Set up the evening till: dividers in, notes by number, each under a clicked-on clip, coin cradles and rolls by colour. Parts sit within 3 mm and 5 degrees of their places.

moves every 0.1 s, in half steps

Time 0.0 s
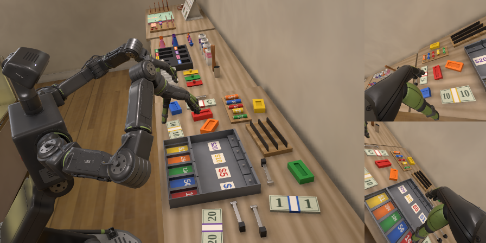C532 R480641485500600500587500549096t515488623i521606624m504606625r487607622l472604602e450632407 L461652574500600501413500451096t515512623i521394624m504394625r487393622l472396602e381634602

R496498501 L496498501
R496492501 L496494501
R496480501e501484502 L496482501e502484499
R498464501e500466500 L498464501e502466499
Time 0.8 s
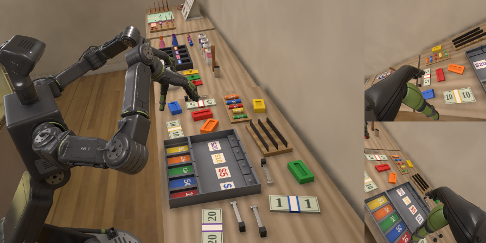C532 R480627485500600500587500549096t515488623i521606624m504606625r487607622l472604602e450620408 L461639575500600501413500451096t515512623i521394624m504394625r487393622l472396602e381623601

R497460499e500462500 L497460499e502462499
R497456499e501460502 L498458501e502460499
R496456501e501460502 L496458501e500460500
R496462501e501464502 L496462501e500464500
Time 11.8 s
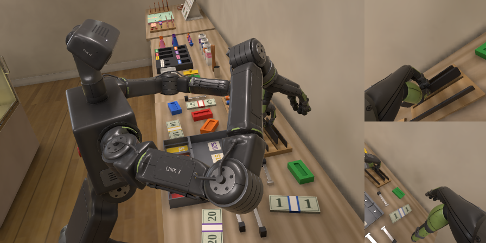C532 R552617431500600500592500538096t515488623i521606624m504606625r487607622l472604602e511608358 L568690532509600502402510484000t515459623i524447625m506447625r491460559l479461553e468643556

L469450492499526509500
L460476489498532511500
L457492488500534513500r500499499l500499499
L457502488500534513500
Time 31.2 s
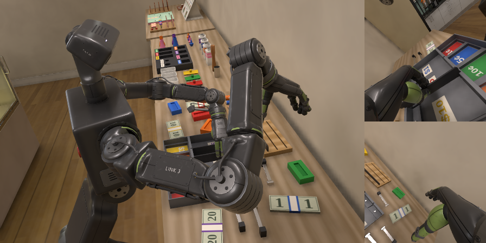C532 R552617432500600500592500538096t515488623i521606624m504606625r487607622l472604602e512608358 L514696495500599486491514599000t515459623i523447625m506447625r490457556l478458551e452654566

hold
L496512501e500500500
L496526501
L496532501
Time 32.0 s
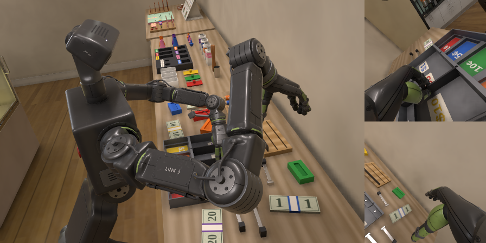C532 R552617431500600500592500538096t515488623i521606624m504606625r487607622l472604602e512608358 L514703495500599486491514599001t516462624i524446625m506446626r490457556l478458551e452656565

Lt499504500i499495500m500495500
Lt499507500i500491500m500491500r500502504l500500503
Lt500507501i500493501m500493500r500501504l500501503
Lt500504500i500496500m500496500r500502507l501502506
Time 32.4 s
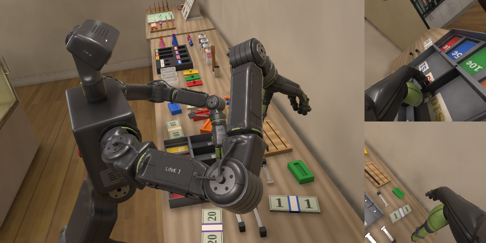C532 R552617432500600500592500538096t515488623i521606624m504606625r487607622l472604602e512608358 L514703495500599486491514599016t515468624i524437625m506438625r490459559l478459554e451657565

Lt500501500l500501504
Lr500500504l500500503
Lr500500502l500500502
Lr500500502
hold
Lr500500502l500500501
Rr500499500
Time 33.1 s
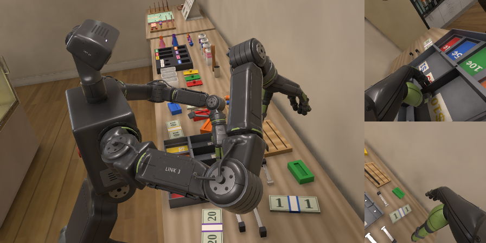C532 R552617432500600500592500538096t515488623i521606624m504606625r487607622l472604602e512608358 L514703495500599486491514599016t515469624i524437625m506437625r490459566l478460559e452657565

Ri501500500m501500500r500480501l501492504
Ri502500500m502500500r501448487l503463506 Ll501501501
Rr502437457l507439486
Ri502500500r502457447l506446461
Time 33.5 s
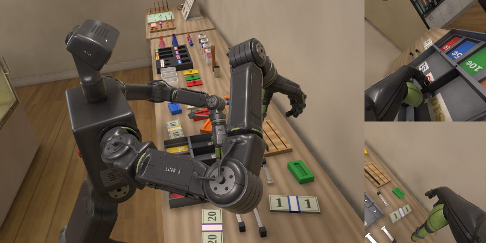C532 R552617431500600500592500538096t515488623i523605624m506606625r489545595l476553601e512608358 L514703495500599486491514599016t515469624i524437625m506437625r490459566l479461560e452657565

Rr502485460l505472455
Rr501498486l501495473
Rr500500498l500500491
Rt500505501i500493501m500494500r500500497l500501495 L498496501
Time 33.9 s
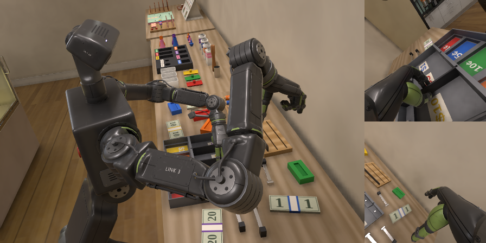C532 R552617431500600500592500538096t515488623i524605624m506606625r490540570l479538564e512608358 L514703495500599486491514599016t515469624i524437625m506437625r490459566l479461560e452657565

Rt500512501i500485501m500488500 L498484501
Rt500512501i500486501m500488500 L498466501
Rt500513500i500489500m500488500 L498444501
Rt500512500i500489500m500488500 L497428503
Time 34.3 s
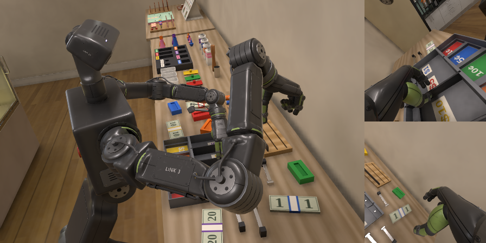C532 R552617432500600500592500538072t515503624i524588626m506591625r490540566l479539560e512608358 L514694495500599486491514599016t515469624i524437625m506437625r490459566l479461560e452654566

Rt500513500i500489500m500488500 L491416510500496500500e502460518
Rt500513500i500489500m501488500 L484414521500492500500e490456527
Rt500511500i500488500m501488500 L468434548503482501500e458462543
Rt500510500i500488500m500488500 L453460572504472501500e426472554
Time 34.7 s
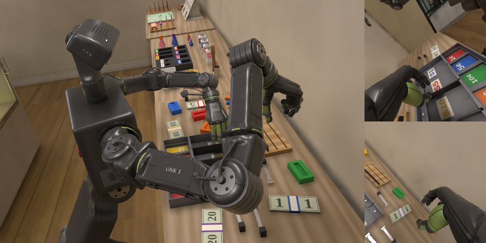C532 R552617431500600501592500538042t515518624i524573626m507576625r490540566l479539560e512608358 L509679502501599488481512597016t515469624i524437625m506437625r490459566l479461560e448645572

Rt500509500i500489500m500488500 L446476585504466501500e407476555
Rt500509500m500495500 L442480589503466501500e399474549
Rt500505500m500495500 L442482589503466503500e394466542
Rt500503500m500497500 L444482586505466502500e396466531
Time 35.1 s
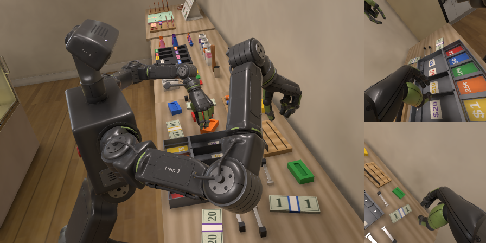C532 R552616432500600500592500538024t515527624i524565626m506567626r490540566l479539560e512608358 L497675521503600492456509589016t515469624i524437625m506437625r490459566l479461560e426639583

Rt500503499i500497499m500497499l500500499 L446480585505466502500e395462523
Rt501515496i499492498m500493497r500501498l500500498 L446482585505466502500
Rt500505499i499497499m500497499r500501500l500500499 L446482587505466502500
Rt501512496i499495498m499494498r500501498l501500498 L444482588504466505500
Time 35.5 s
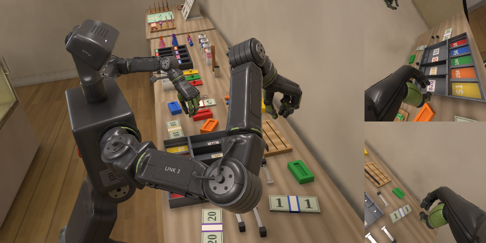C532 R552617432500600500592500538010t516536622i523559624m506561623r490540565l478539559e512608358 L487672538504600496437506577016t515469624i524437625m506437625r490459566l479461560e402631586

Rt499493502i501505501m500503502r500500501l501500501 L446482585504466505500
L446482585504468505500
L450484580503470503500
L455484571503472503500
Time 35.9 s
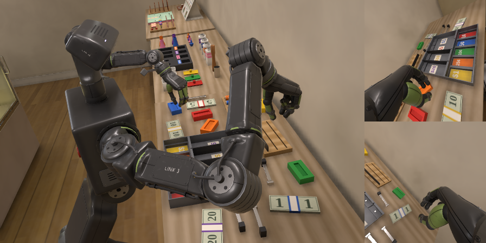C532 R552616432500600500592500538019t515530624i524564625m506564625r490540566l479539560e512608359 L475668556501600499420502560016t515469624i524437625m506437625r490459566l479461560e383621583

L466488553503478503500
L477492536503486503500
L487496517503492501500
hold
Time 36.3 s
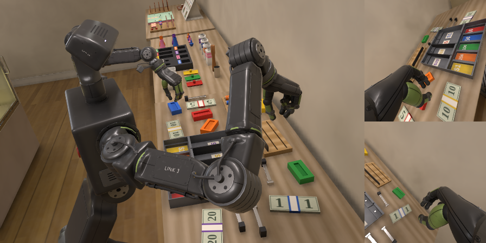C532 R552617432500600500592500538020t515529624i524564625m506564625r490540566l479539560e512608359 L470666565500600500413500549016t515469624i524437625m506437625r490459566l479461560e376617580

L499498498500500500500
hold
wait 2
R497496497 L499498496
R494496496 L498498494
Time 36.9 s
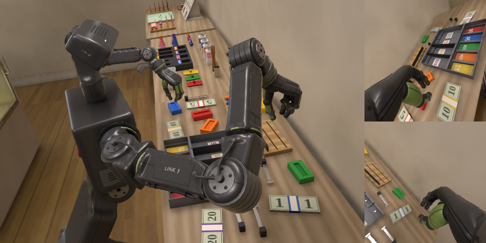C532 R552616432500600500592500538020t515529624i524564625m506564625r490540566l479539560e512608359 L470667565500600500413500549016t515469624i524437625m506437625r490459566l479461560e376618580

hold
hold
hold
hold
R498498501
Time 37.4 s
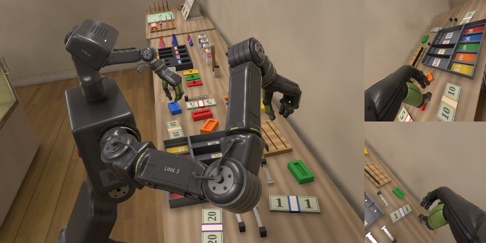C532 R551616432500600500592500538020t515529624i524564625m506564625r490540566l479539560e512608358 L470667565500600500413500549016t515469624i524437625m506437625r490459566l479461560e376618580

R498500507505500502500
R496504518510502505500
R493508528515504507500
R492510537519504510500
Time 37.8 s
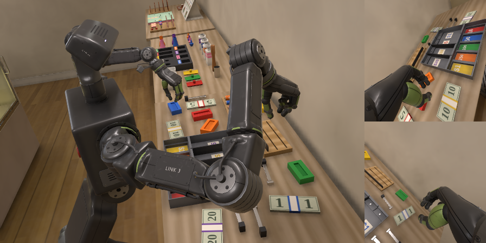C532 R551617436496600507593501537020t515529624i524564625m506564625r490540566l479539560e512609359 L470667565500600500413500549016t515469624i524437625m506437625r490459566l479461560e376618580

R491510546524506515500e507504508
R488510555528508520500e508502510
R485512565532510525500e512506515
R481512573536510530500e511508513
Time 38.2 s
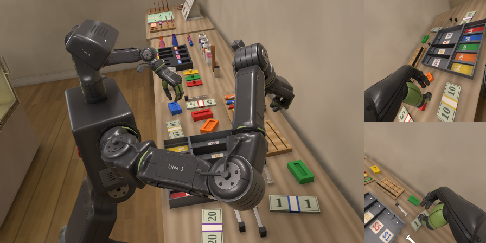C532 R548620447485596524594506533020t515529624i524564625m506564625r490540566l479539560e515610362 L470667565500600500413500549016t515469624i524437625m506437625r490459566l479461560e376617580

R476510576540514535500
R475508579542516540500
R473504584545518548500e516520522
R471500585546522556500e514514521
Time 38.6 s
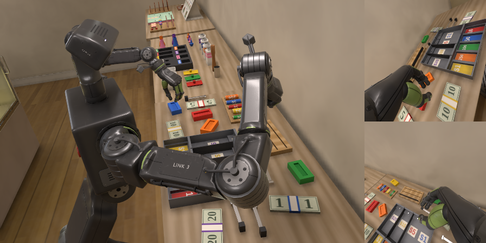C532 R542621468461573557592528527020t515529624i524564625m506564625r490540566l479539560e518613366 L470667565500600500413500549016t515469624i524437625m506437625r490459566l479461560e376617580

R471496585546526564500e515518524
R474492582545526571500e515524524
R480488580543528580500e516528526
R485486576542530587500e516532528
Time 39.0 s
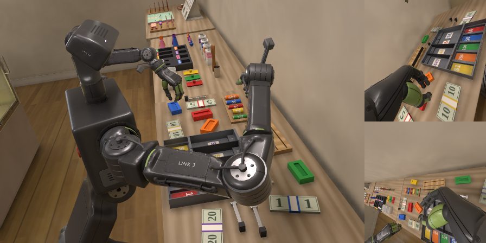C532 R536619485449532580576560525020t515529624i524564625m506564625r490540566l479539560e521617372 L470667565500600500413500549016t515469624i524437625m506437625r490459566l479461560e376617580

R493486568540530594500e515532529 Le503502501
R501490563538530599500e511530526
R510494558534530607500
R521492554534530613500
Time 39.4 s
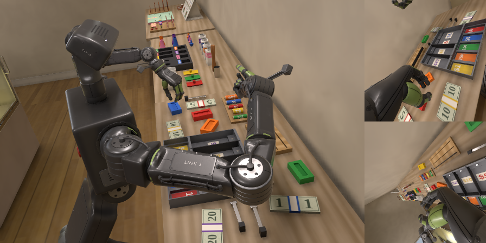C532 R536614501467474591525590535020t515529624i524564625m506564625r490540566l479539560e524624379 L470667565500600500413500549016t515469624i524437625m506437625r490459566l479461560e376618580

R531502551532528618500
R540510547532528625500 L499498498
R550518546533528628500
R557528546535528632500
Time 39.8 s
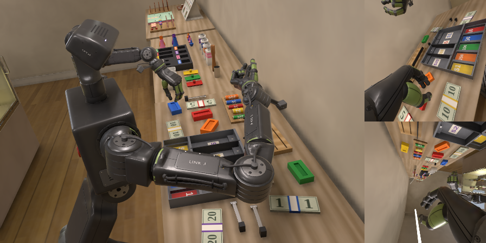C532 R548615514534450580450562560020t515529624i524564625m506564625r490540566l479539560e526632387 L470667565500600500413500549016t515469624i524437625m506437625r490459566l479461560e376618580

R564538549538528635500
R568550552537530633500
R564560556536534631500
R554566555534538624500e499514587
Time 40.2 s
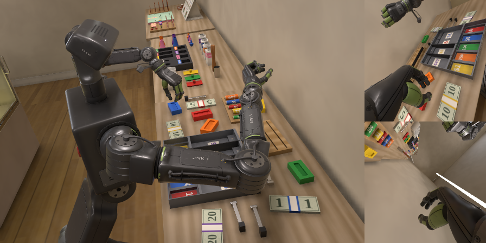C532 R565628525582495558443481580020t515529624i524564625m506564625r490540566l479539560e527639403 L470667565500600500413500549016t515469624i524437625m506437625r490459566l479461560e376618580

R539574554530540614500e496504591
R525576551527542605500e492498590
R507578544520542597500e487498589
R494578536515544588500e483492584
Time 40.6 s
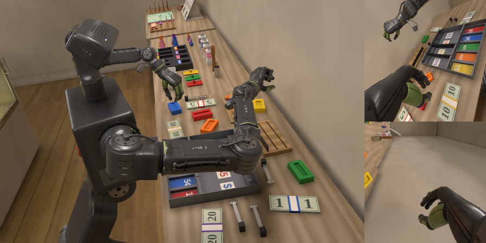C532 R571648536576554537503441581020t515529624i524564625m506564625r490540566l479539560e525640422 L470667565500600500413500549016t515469624i524437625m506437625r490459566l479461560e376617580

R483580525512546581500e481490579
R479576514507548572500e479488571
R477572502504550564500e479486565
R478564491502550554500e480486556
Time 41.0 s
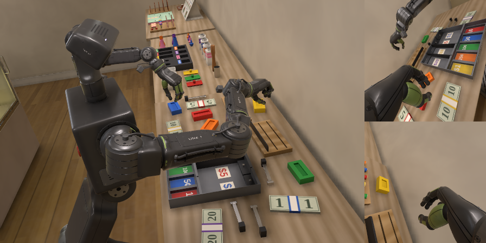C532 R565667540544588518561456566020t515529624i524564625m506564625r490540566l479539560e521637437 L470667565500600500413500549016t515469624i524437625m506437625r490459566l479461560e376617580

R479556482500548547500e481488547
R482544479499546539500e481486543
R485534476498544530500e482488534
R487526475498538524500e485490531
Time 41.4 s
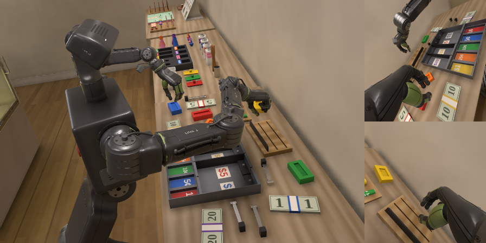C532 R560679535520598507590479539020t515529624i524564625m506564625r490540566l479539560e518635445 L470667565500600500413500549016t515469624i524437625m506437625r490459566l479461560e376618580

R488520479498532518500e486492526
R491512482498526513500e488492521
R493508486499520509500e490494514
R496504489498512505500
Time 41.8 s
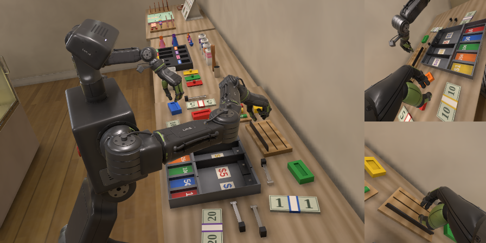C532 R558682532511599503597489521020t515529624i524564625m506564625r490540566l479539560e516633448 L470667565500600500413500549016t515469624i524437625m506437625r490459566l479461560e376618580

R495500493499504503500
hold
hold
R499498498
hold
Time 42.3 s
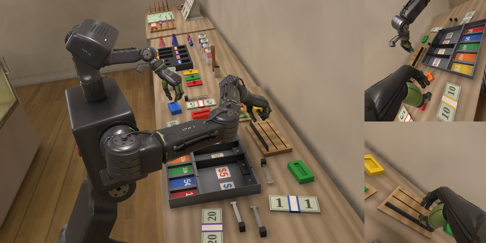C532 R558683531509600502598491518020t515529624i524564625m506564625r490540566l479539560e516633449 L470667565500600500413500549016t515469624i524437625m506437625r490459566l479461560e376618580

R497508497
R496522495
R496540495
R496556495
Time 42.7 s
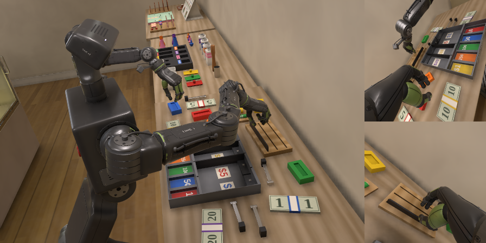C532 R557690531509600502598491518020t515529624i524564625m506564625r490540566l479539560e515636449 L470667565500600500413500549016t515469624i524437625m506437625r490459566l479461560e376618580

R496562495
R496556495
R499542496
R499530496
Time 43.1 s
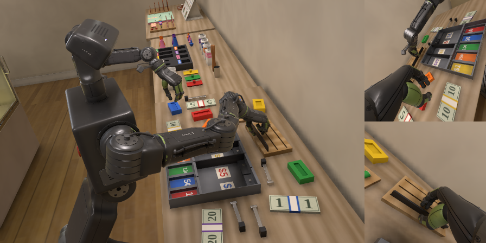C532 R557701531509600502598491518020t515529624i524564625m506564625r490540566l479539560e513643450 L470667565500600500413500549016t515469624i524437625m506437625r490459566l479461560e376618580

R499516496
hold
hold
Rt500505500i500495500m500495500
hold
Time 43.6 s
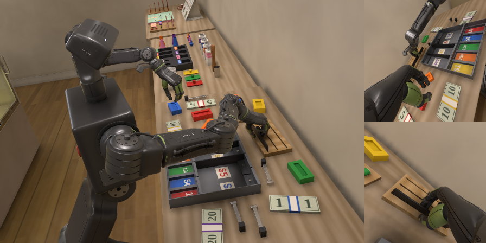C532 R557703531509600502598491518019t515530624i524563625m506563626r490540566l479539560e512644450 L470667565500600500413500549016t515469624i524437625m506437625r490459566l479461560e376618580

Rt500505500i500495500m500495500
Rt500504500i500495500m500494500
Rt500504500i500495500m500495500
Rt500504500i500495500m500494500
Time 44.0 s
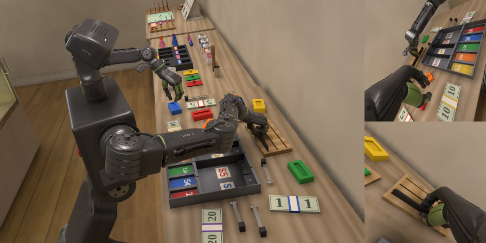C532 R557703531509600502598491518006t515536624i524557626m506556626r490540566l479539560e512644450 L470667565500600500413500549016t515469624i524437625m506437625r490459566l479461560e376618580

Rt500504500i499494500m500494500
Rt500504500m500499499
Rt501511496i498494497m499494496r500500499l500500499
Rt504528486i496487493m498486491r500500497l500500498
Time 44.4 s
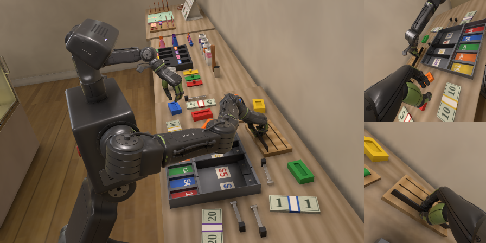C532 R557702531509600502598491518001t515538625i524554626m507554626r490540566l479539560e512644450 L470667565500600500413500549016t515469624i524437625m506437625r490459566l479461560e376618580

Rt507541474i495479488m498478486l500500497
Rt507542473i495477488m499477486r500500497
Rr500500497l501500497
Rt507540474r500500497
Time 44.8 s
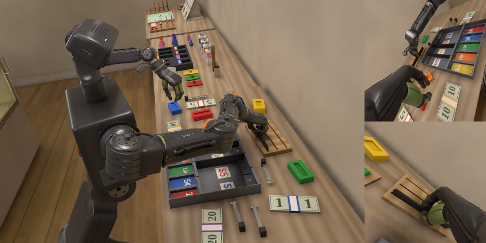C532 R557703531509600502598491518000t515541623i523553625m506553625r490540562l479539556e512644450 L470667565500600500413500549016t515469624i524437625m506437625r490459566l479461560e376617580

Rr500500497l501501498
Rr500500497l500500498
hold
R497492497r500501497l500500498
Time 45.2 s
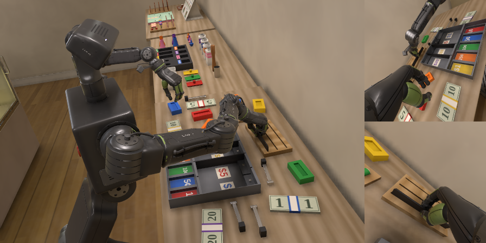C532 R557703531509600502598491518000t515541623i523553625m507553625r491540559l479540553e512644450 L470667565500600500413500549016t515469624i524437625m506437625r490459566l479461560e376617580

R497478497
R499456496e510474499
R499432496t506539475r499501499l500501499e513462495
R495420491501494502500e521462486
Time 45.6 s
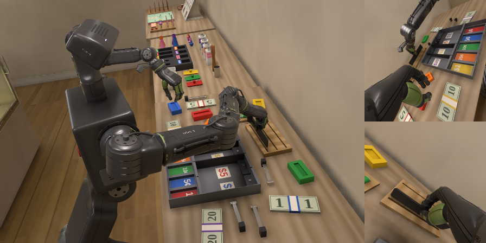C532 R557692531509600502598491519000t515541623i523553625m507553625r490541557l479540552e514639448 L470667565500600500413500549016t515469624i524437625m506437625r490459566l479461560e376618580

R483434476498482507500e531470461
R476460462497474510500r500501499l500501499
R469484456496468512500
R467496455496464512500
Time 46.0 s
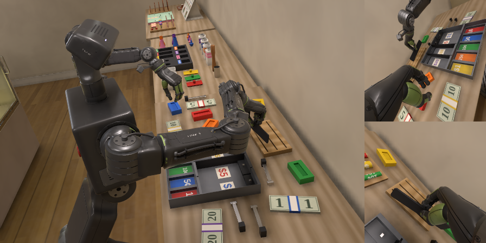C532 R552685524503600501593497536000t515541623i523553625m507553625r490542556l478542551e522635437 L470667565500600500413500549016t515469624i524437625m506437625r490459566l479461560e376618580

R465504455494464513500
R466504457494464513500
R466504457492464513500
R465502455491464512500
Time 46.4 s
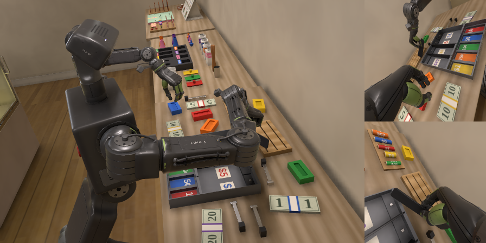C532 R545686515494600496580507560000t515541623i523553625m507553625r490542556l478542551e526636424 L470667565500600500413500549016t515469624i524437625m506437625r490459566l479461560e376618580

R465502455491466512500e509494461
R466504457491466512500e507492461
R467502456491464510500
R466504457490464508500
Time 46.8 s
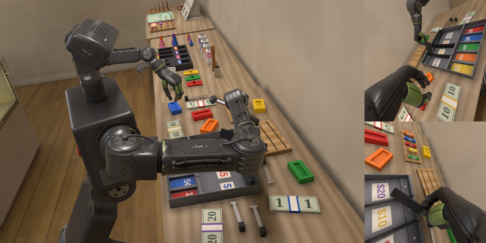C532 R536687504489598485558518580000t515541623i523553625m507553625r490542556l478542551e527635415 L470667565500600500413500549016t515469624i524437625m506437625r490459566l479461560e376617580

R464504458490466508500
R464504458487466507500
R465502455487464507500
R464502458487464507500
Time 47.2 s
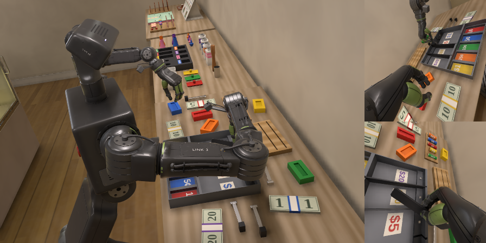C532 R529688495490596474534528590000t515541623i523553625m507553625r490542556l478542551e528635409 L470667565500600500413500549016t515469624i524437625m506437625r490459566l479461560e376617580

R464504458487464505500
R463504456486466503500
R463502456486466503500t505539475r500501500
R464502458488466502500
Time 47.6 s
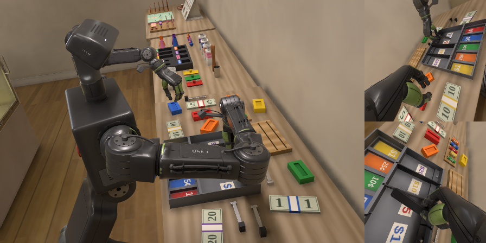C532 R521689485497593463509537592000t515541623i523553625m507553625r490543556l478542551e528635405 L470667565500600500413500549016t515469624i524437625m506437625r490459566l479461560e376617580

R464504460488466502500
R468504465488470502500
R476502475492478501500
R485500482496488499500t506538476m497476484
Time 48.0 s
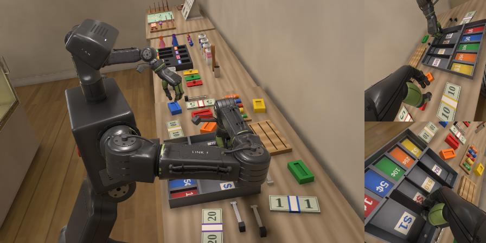C532 R515690479504590457490544589000t514541623i523553625m507554626r490543556l478542551e528635403 L470667565500600500413500549016t515469624i524437625m506437625r490459566l479461560e376617580

R492498490
R498498494498498501500
R499498498
R499498498500500500500
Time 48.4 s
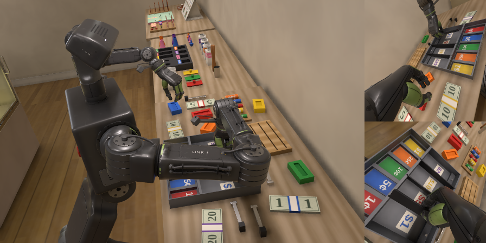C532 R515690478505589456489545589000t514541623i523553625m507554626r490543556l478542551e528635403 L470667565500600500413500549016t515469624i524437625m506437625r490459566l479461560e376617580

hold
hold
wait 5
R498500494504500499500
R497502492508502497500e500494483
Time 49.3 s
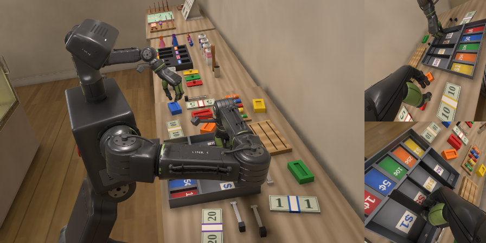C532 R515690478505590456489544589000t514541623i523553625m507554626r490543556l478542551e528635402 L470667565500600500413500549016t515469624i524437625m506437625r490459566l479461560e376617580

R496502489509502497500e499498479
R494504489511502496500
R494508489510502499500
R495510493506502500500t507538477m497475483
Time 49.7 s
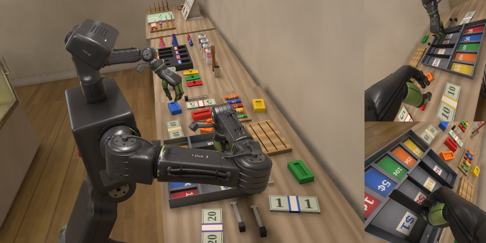C532 R514692476506593463492537592000t514541623i523553625m507554626r490543556l478542551e527635397 L470667565500600500413500549016t515469624i524437625m506437625r490459566l479461560e376618580

R499508496
R499508498
R499506498
R499504498
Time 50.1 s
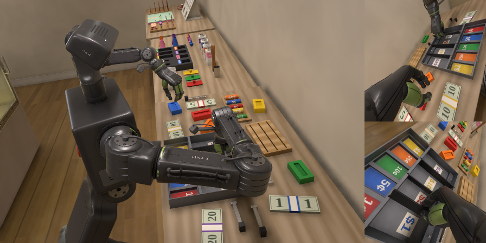C532 R514694476506593464492536593000t514541623i523553625m507554626r490543556l478542551e527637396 L470667565500600500413500549016t515469624i524437625m506437625r490459566l479461560e376618580

R497502499
R498502501
R498502501
R498502501503500501500
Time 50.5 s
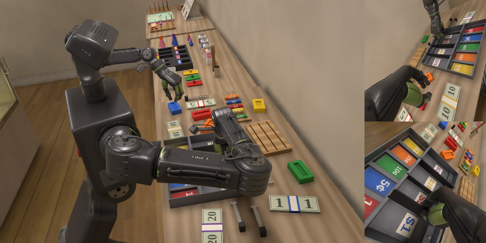C532 R514694476506593464492537593000t514541623i523553625m507554626r490543556l478542551e527637397 L470666565500600500413500549016t515469624i524437625m506437625r490459566l479461560e376618580

R498500494515500501500
R500500487530500502500
R500500481537498504500
R501502478538498505500
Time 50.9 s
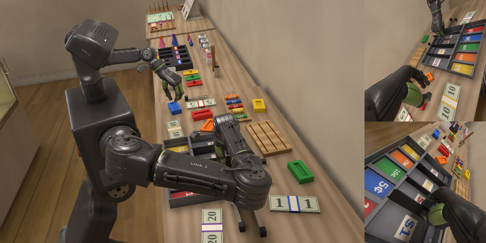C532 R514694476505598481491519598000t514541623i523553625m507554626r490543556l478542551e524640386 L470667565500600500413500549016t515469624i524437625m506437625r490459566l479461560e376618580

R501504478536500506500
R499508479536500504500
R499510479537500504500
R501512478534500505500
